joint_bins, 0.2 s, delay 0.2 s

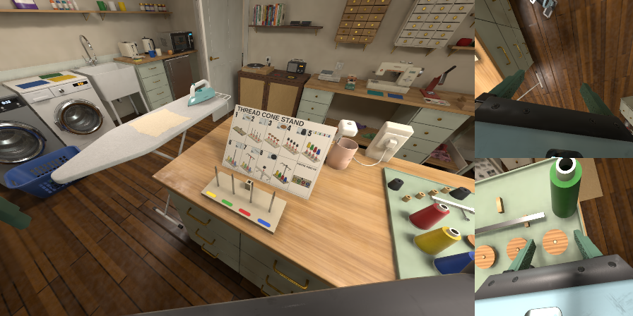R joints 100 130 -117 125 -131 82 132, 42 -648 56, -31 -41 -86, -80 59 1, 76. L joints 132 89 -86 132 -69 111 -108, 280 396 311, 0 -1 -100, -43 90 0, 110. Torso joints 479. Base. Camera 145 -8 567, 74 -7 -67, -10 -100 0

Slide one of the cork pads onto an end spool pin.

130 126 123 126 126 126 131 90 129 128 129 128 129 129 128 255 127 128 128 128
